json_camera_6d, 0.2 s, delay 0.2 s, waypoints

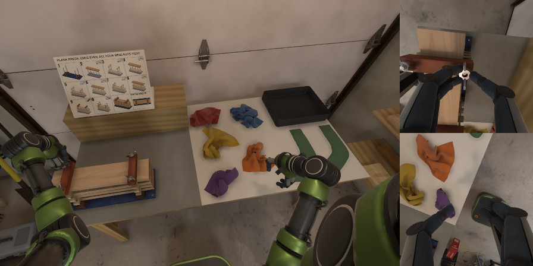R 301 170 784, -3 49 87, 58 72 -39, 46, tips 0 -32 145, 12 31 146, -12 31 147. L -587 124 853, 0 61 79, -17 -78 60, 10, tips 0 14 145, 12 -14 146, -12 -13 146. Base. Camera 977, 0 -61 -79
{"right": {"position": [0.301, 0.170, 0.784], "rotation": [0.813, -0.495, 0.307, 0.581, 0.715, -0.388], "gripper": 0.046, "thumb": [0.000, -0.032, 0.145], "index": [0.012, 0.031, 0.146], "middle": [-0.012, 0.031, 0.147]}, "left": {"position": [-0.587, 0.124, 0.853], "rotation": [-0.986, 0.131, -0.104, -0.167, -0.781, 0.601], "gripper": 0.010, "thumb": [0.000, 0.014, 0.145], "index": [0.012, -0.014, 0.146], "middle": [-0.012, -0.013, 0.146]}, "base": [0.000, 0.000, 0.000]}

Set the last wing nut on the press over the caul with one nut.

{"right": {"position": [0.301, 0.170, 0.784], "rotation": [0.813, -0.494, 0.307, 0.581, 0.716, -0.388], "gripper": 0.045, "thumb": [0.000, -0.032, 0.145], "index": [0.012, 0.032, 0.146], "middle": [-0.012, 0.031, 0.147]}, "left": {"position": [-0.587, 0.123, 0.854], "rotation": [-0.986, 0.130, -0.104, -0.166, -0.782, 0.600], "gripper": 0.000, "thumb": [0.000, 0.003, 0.140], "index": [0.012, -0.002, 0.142], "middle": [-0.012, -0.005, 0.143]}, "base": [0.000, 0.000, 0.000]}
